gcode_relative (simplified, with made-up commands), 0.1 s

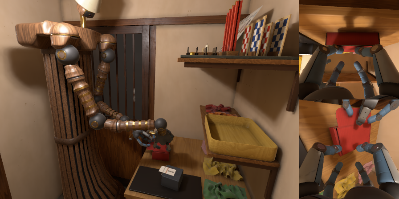R 650 18 969, 2 56 -83, 75 54 38, 70, tips 0 -45 179, 45 0 179, 0 44 179, -45 0 179. L 523 106 930, 82 5 -58, -45 68 -58, 56, tips 0 38 179, 38 0 179, 0 -38 179, -38 0 179. Base. Camera 814 -1073 1624, -25 93 -26, 97 26 2

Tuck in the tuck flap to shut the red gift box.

T1 G91 G1 X10.5 Y7.2 Z-0.1 A-3.4 B-1.3 C0.4 S69.9
T2 G91 G1 X0.0 Y0.0 Z0.0 A0.0 B0.0 C0.0 S55.9
